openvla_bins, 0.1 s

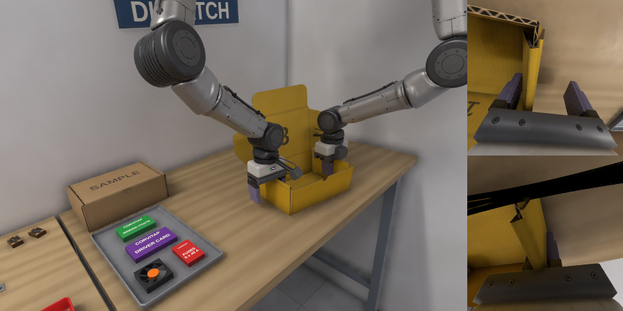R 313 49 948, 7 92 39, 86 -25 45, 9. L 96 106 828, 7 92 39, -85 26 -45, 74. Base. Camera 1321, -6 -92 -39

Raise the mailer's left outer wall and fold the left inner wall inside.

128 128 128 128 128 128 20 130 127 129 128 128 129 103 128 128 128
